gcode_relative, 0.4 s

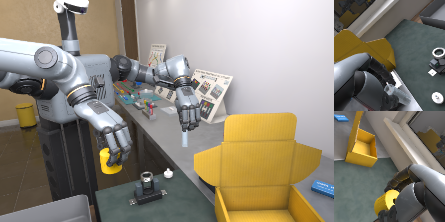R 533 -237 235, -1 0 -100, 100 6 -1, 37, tips 17 20 123, 26 71 124, 6 77 124, -14 68 121. L 529 89 197, -1 1 -100, -80 60 1, 16, tips 17 -29 123, 25 -62 124, 6 -61 124, -13 -56 121. Base. Camera 939 -558 496, -57 76 -30, 81 59 -4

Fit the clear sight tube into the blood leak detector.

T1 G91 G1 X0.0 Y0.0 Z0.0 A0.0 B0.0 C0.0 S22.0
T1 M100 (ring) 0.0 0.9 0.2
T2 G91 G1 X-6.3 Y-92.1 Z0.1 A0.0 B0.1 C-11.9 S0.9
T2 M100 (thumb) 0.9 -4.7 -1.3
T2 M100 (index) -1.0 2.3 -0.4
T2 M100 (middle) 0.0 1.2 0.2
